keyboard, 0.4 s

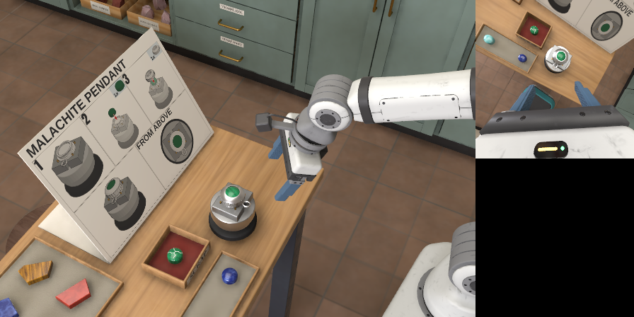R 78 837 680, -32 94 12, -10 -16 98, 80. Camera 1039, 0 76 65, 100 0 0

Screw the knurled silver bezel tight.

> d9 r4 s3 j2
